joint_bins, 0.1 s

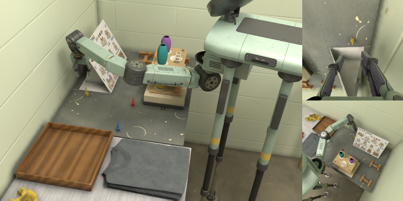R joints -45 100 86 59 68 91 -119, 869 103 152, 7 -28 -96, 97 23 0, 48. Torso joints 619. Base. Camera -119 1433 1158, 33 -74 -59, -91 -42 3

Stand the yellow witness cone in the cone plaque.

127 125 130 131 130 124 128 101 128 128 128 128
